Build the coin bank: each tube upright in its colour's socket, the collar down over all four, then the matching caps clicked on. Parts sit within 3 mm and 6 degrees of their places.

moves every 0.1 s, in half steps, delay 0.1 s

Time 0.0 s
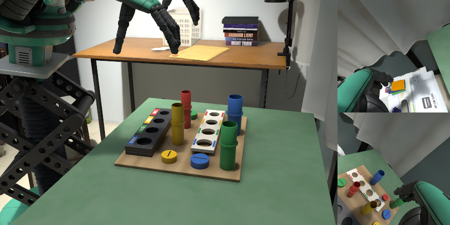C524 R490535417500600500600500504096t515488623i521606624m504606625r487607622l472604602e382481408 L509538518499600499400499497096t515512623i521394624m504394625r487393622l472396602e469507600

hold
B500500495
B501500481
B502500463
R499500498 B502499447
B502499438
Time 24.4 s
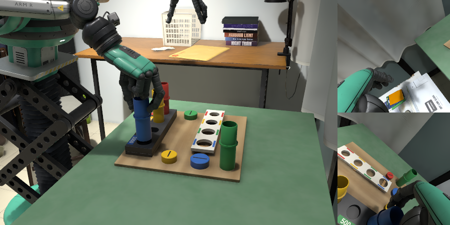C524 R487566414500600500597500477027t515524624i524566625m507567625r490542556l478542551e382506395 L515538530499600500404499526096t515512623i521394624m504394625r487393622l472396602e475511618

R501508502497500502500
R501510502
R500510500
R500510500
R500510500
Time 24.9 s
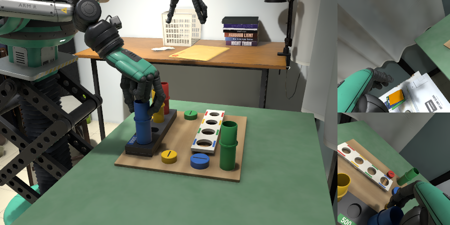C524 R487568414499600498597501477027t515524624i524566625m507567625r490542556l478542551e383505395 L515538530499600500404499526096t515512623i521394624m504394625r487393622l472396602e475511618

R500510500
R500510500
R498510501
hold
hold
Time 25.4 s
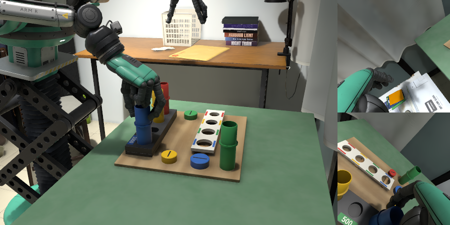C524 R487571414499600498597501477027t515524624i524566625m507567625r490542556l478542551e384505395 L515538530499600500404499526096t515512623i521394624m504394625r487393622l472396602e475511618

hold
R500500500
Rt503517496i498491498r500501499
Rt501508498i499496499m500496498r500501500
R500500500t499500500i501500500m500501500r500499500
R500502500t499499500i500501500r500499500
Rt500499500i500502500m500502500
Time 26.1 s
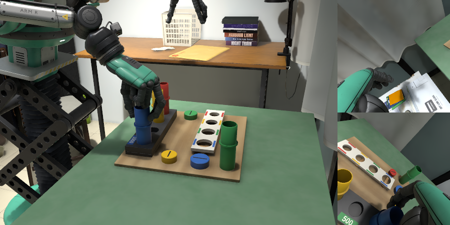C524 R487571414499600498597501477029t516523624i524566626m507567625r490542556l478542551e384505395 L515538530499600500404499526096t515512623i521394624m504394625r487393622l472396602e475511618

Rt500498500i500502500m500502500
Rt500497500i500503500m500503500
Rt500492500i500510500m500509500r500499504l500499501
Rt500490500i499513500m500512500l501498505
R500494500t500501500i499502500m500502500r500499507l500498504
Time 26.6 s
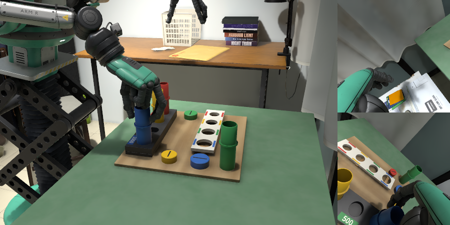C524 R487571414499600498597501477038t515518625i524572626m507572625r490541557l478542551e384505395 L515538530499600500404499526096t515512623i521394624m504394625r487393622l472396602e475511618

R500474500t500499500i500503500m500503500l501498504
R500450500r500499503l500499504
R502428499t500497500r500500502l501500504
R513422493i500502500r500500502l500500503
R548444478e538470502
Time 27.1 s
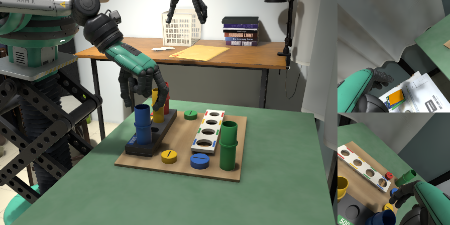C524 R488560414499600498597500477051t515514625i524580626m507580626r490540564l479539559e383503395 L515538530499600500404499526096t515512623i521394624m504394625r487393622l472396602e475511618

R582476463500502500500r500500501e573452509
R601502455e592454515
R604510452
R599518453500500497500
R595522454500500497500
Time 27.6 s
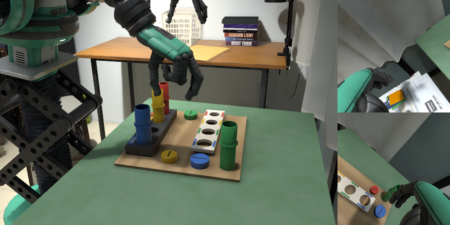C524 R507556405498600499597502476052t515513625i524580626m507580626r490540565l479539560e401495398 L515538529499600500404500526096t515512623i521394624m504394625r487393622l472396602e475511618

R587522457e589500535
R575520464e578508533
R559516472e558514530
R540512481
R522510486
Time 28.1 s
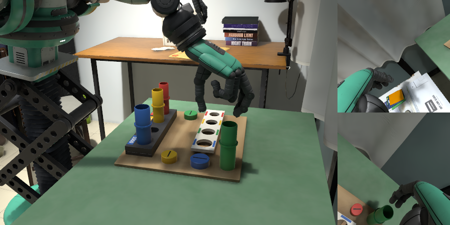C524 R530561395499600500597501477052t515513625i524580626m507580626r490540566l479539560e424496407 L515538530499600500404499526096t515512623i521394624m504394625r487393622l472396602e475512618

R511504492
hold
hold
hold
hold
R498518501t500504500i500496500m499496500
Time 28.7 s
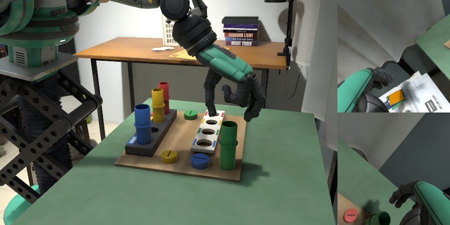C524 R532562394499600500597501477052t515513625i524580626m507580626r490540566l479539560e426497408 L515538530499600500404499526096t515512623i521394624m504394625r487393622l472396602e475512618

R498534501500502497500t500505500i500494500m499495500
R498542501t500505500m500495500
R499538498t500505500i500494500m500495500
R498530501t500504500i500493500m500495500
R498520501t500505500i500494500m500495500
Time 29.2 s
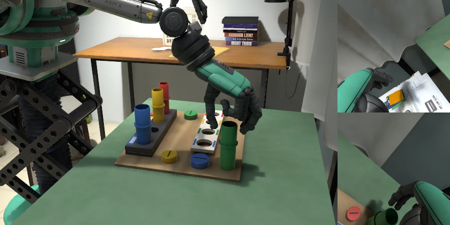C524 R532570394500600500597500476041t515518625i524574626m506574626r490540566l479539560e427500408 L515538530499600500404499526096t515512623i521394624m504394625r487393622l472396602e475512618

R500508500t500505500i500493500m500495500
R500502500t500505500i500493500m500495500
Rt500505500i500493500m500494500
Rt500501500i499499500m500494500
Rt500503499i499497499m500499499
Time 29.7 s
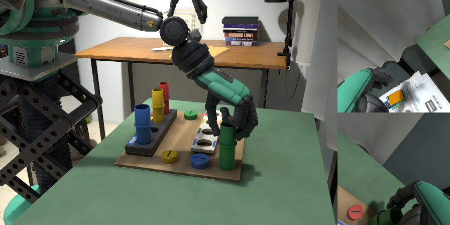C524 R532573394501600500597499476027t515523625i524565626m506566626r490540566l479539560e427501408 L515538530499600500404499526096t515512623i521394624m504394625r487393622l472396602e475512618

Rt500510498i499493498m500498499l500500499
R500498500t501516497i499491498m500496498r500500497l501500497
R498480501t501516497m500494498
R494460505t502515496i498491497r500500497l501501497
R477446519m500493497r500500497l501501497
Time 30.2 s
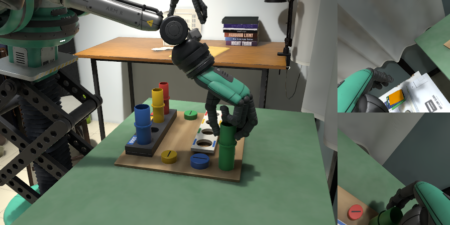C524 R532572394500600500597500476025t515525625i524564626m506566625r490540563l479539557e427500408 L515538529499600500404499526096t515512623i521394624m504394625r487393622l472396602e475512618

R457446536t502515496
R439456552500498500500t502516496i499490497r500500497l500500498
R424472562t502519495m500493497r500500497l500500498
R419486568t503520495i498489497m499492497l500500498
R417494570r499501498l500501498
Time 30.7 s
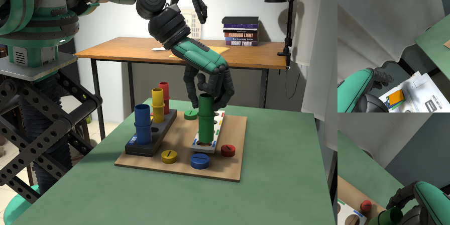C524 R520560404501600499597499476024t514525625i525563626m506565625r491540559l479540554e413491403 L515538530499600500404499526096t515512623i521394624m504394625r487393622l472396602e475512618

R417504570e432510477
R419510568504498502500
R427516563r500501499l500501499
R437518553
R452520539
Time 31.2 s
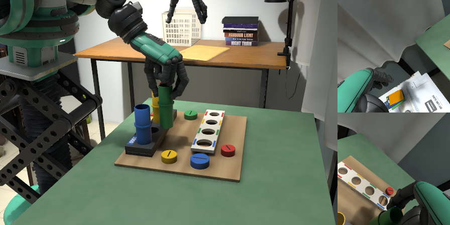C524 R499561421501600500597499477024t515525625i524564626m505565625r490541557l479541552e396493398 L515538530499600500404499526096t515512623i521394624m504394625r487393622l472396602e475511618

R468520528r500502499
R482514516
R490508507
R495504504
hold
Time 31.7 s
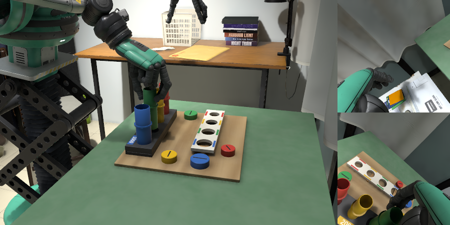C524 R491565428501600500597499477024t515525625i524564626m505565625r490543556l478542551e392496397 L515538530499600500404499526096t515512623i521394624m504394625r487393622l472396602e475511618

hold
hold
R502500499
R504502499504500499500
R503506500506500498500
R501510502
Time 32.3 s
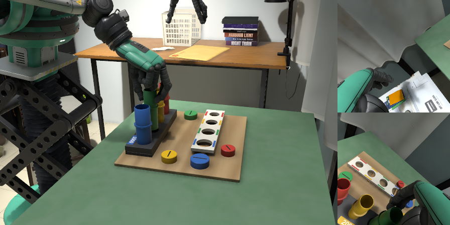C524 R491566428501600503597500477024t515525625i524564626m505565625r490543556l478542551e392496397 L515538530499600500404499526096t515512623i521394624m504394625r487393622l472396602e475511618

R500512500
R500510500
R500510500
R498510501
R498512501
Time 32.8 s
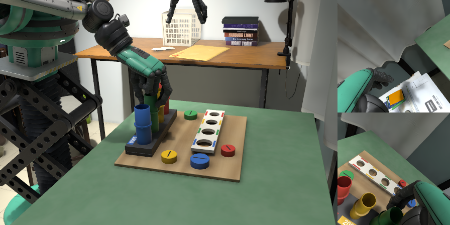C524 R491569428501600503597500477024t515525625i524564626m505565625r490543556l478542551e393497397 L515538530499600500404499526096t515512623i521394624m504394625r487393622l472396602e475511618

R500510500
hold
R500500500
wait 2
R500500500t501512498i499493498m500496499
Rt500502500i500499500m500499500
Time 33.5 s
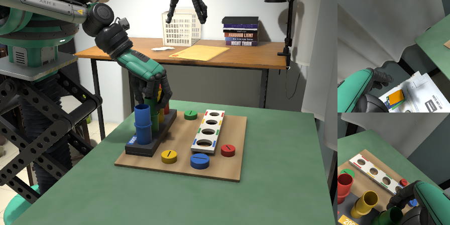C524 R491571428501600503597499477024t515525625i524564626m505565625r490543556l478542551e393497397 L515538530499600500404499526096t515512623i521394624m504394625r487393622l472396602e475511618

Rt500499500i500501500m500501500
Rt500499500i500502500m500502500
Rt500499500i500502500m500502500
Rt500498500i500503500m500503500
Rt500493500i499509500m500507500r500499502l500499502
Rt500489499i499514499m500512500r500499504l500499503
R500490500t500499499i500504499m501503500r500497505l501497504
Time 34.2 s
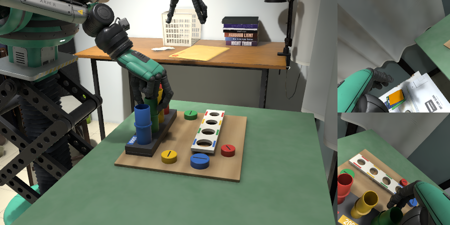C524 R491571428501600503597499477038t515519625i524572626m505572625r490542557l478541552e393497397 L515538530499600500404499526096t515512623i521394624m504394625r487393622l472396602e475511618

R500472500t500497500i500504500m501505500r500499506l501499505
R504452505t501493500i500507500m501508500
R512436513498502501500t500491500i500510500m500510500r500501503l500500503
R534448520r500500502
R566482519498502501500l500500502e574460523
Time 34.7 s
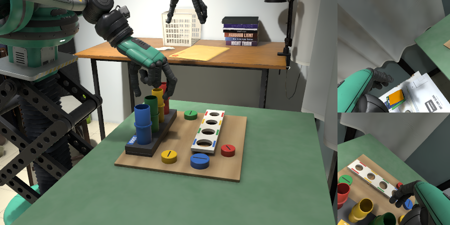C524 R493560430501600503597499476060t515509624i524584626m506584625r490541564l479539558e395492398 L515538529499600500404500526096t515512623i521394624m504394625r487393622l472396602e475511618

R585520513r500499502e595474530
R588546506497500500500
R579560497497500500500
R572568490497502500500
R563570484
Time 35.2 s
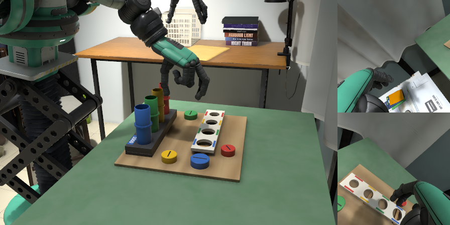C524 R512567432500600501597501476063t515508624i524586626m506585625r490540566l479539559e415488405 L515538530499600500404499526096t515512623i521394624m504394625r487393622l472396602e475511618

R552568483
R537558483
R523544484499502498500
R512530486
R506516491
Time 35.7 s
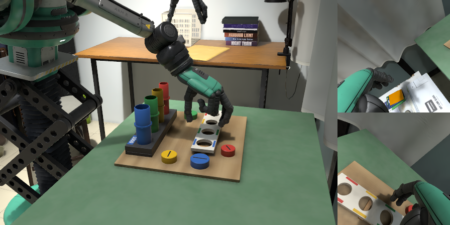C524 R525583428499600501597501474063t515507624i524586626m506585625r490540566l479539559e429495411 L515538530499600500404499526096t515512623i521394624m504394625r487393622l472396602e475511618

R501508494499500498500
R500502497
hold
hold
hold
R500512503t500506500i500496500m500495500
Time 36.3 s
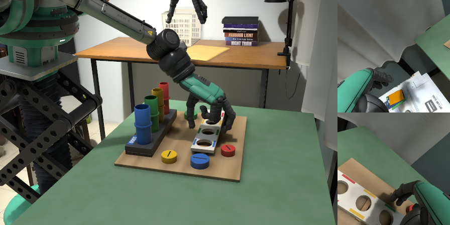C524 R526585427500600500597500474063t515507624i524586626m506585625r490540566l479539559e430496411 L515538530499600500404499526096t515512623i521394624m504394625r487393622l472396602e475511618

R500524503
R500524500i500495500m500495500
R502512499t500504500i500495500m500495500
R500502500t500504500i500495500m500495500
Ri500495500m500495500
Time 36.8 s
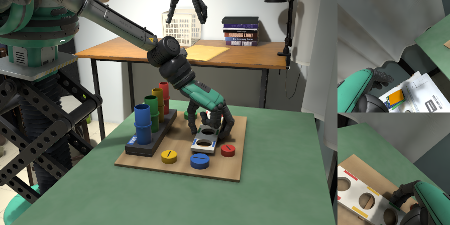C524 R526590427500600500597500474050t515514624i524579626m506579625r490540566l479539559e431498412 L515538530499600500404499526096t515512623i521394624m504394625r487393622l472396602e475511618

Rt501500500i500499500m500499500
Rt501509499i499496499m500496499r500500499l500500499
Rt501518498i499493499m500492498r500500497l500500497
Rt501525495i499489498m500489497l501500497
Rr500500497
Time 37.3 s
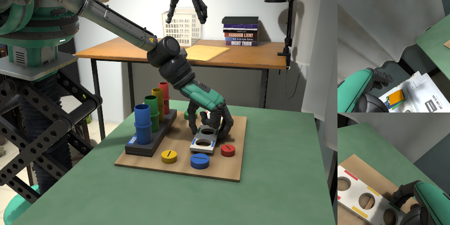C524 R526590427500600500597500474047t515515624i524577625m506577625r490540564l479539557e431498412 L515538530499600500404499526096t515512623i521394624m504394625r487393622l472396602e475511618

Rt502524495i499487498m500487496r500500497l501501498
R500496500l500500498
R500482500r500500497l500500498
R499464498r500500497l500500498
R497442500
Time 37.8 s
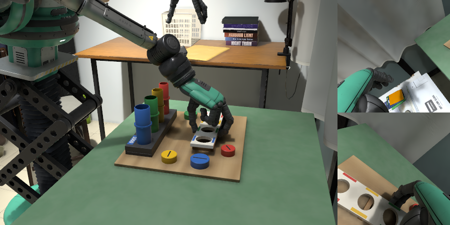C524 R526587427500600500597500474046t515515624i524577625m507577625r491540560l479540554e431498412 L515538530499600500404499526096t515512623i521394624m504394625r487393622l472396602e475511618

R488428501i499488498m499488497r500501498l500501498
R472420503
R456422500
R438432500t501524495r499501498l500501499e431478469
R427442501e424490466
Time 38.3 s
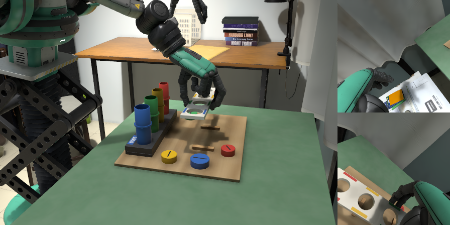C524 R519569427501600500597499474046t515515624i524577625m506577625r491541558l479541552e422489408 L515538530499600500404499526096t515512623i521394624m504394625r487393622l472396602e475511618

R420454501
R417462501r500502499l500500499
R421478503
R429490504
R445504502
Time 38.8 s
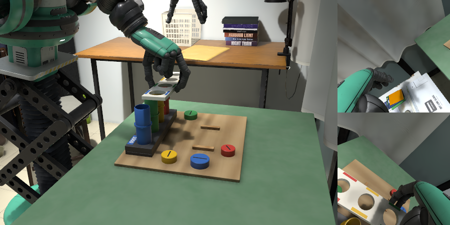C524 R498559427501600500597499474046t515515624i524577625m506577625r490543556l478542551e400489400 L515538530499600500404499526096t515512623i521394624m504394625r487393622l472396602e475511618

R461510501
R477512499
R490508500
R497504500501500502500
R498500501
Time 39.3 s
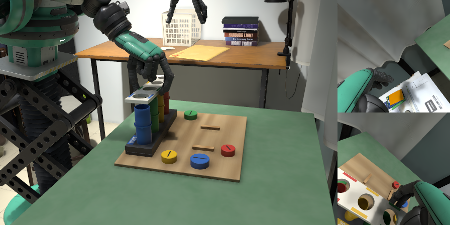C524 R491561427500600499597499474046t515515624i524577625m506577625r490543556l478542551e392494397 L515538530499600500404499526096t515512623i521394624m504394625r487393622l472396602e475511618

hold
hold
R500500500
R502504499504500499500
R502506499510500497500
R500510500
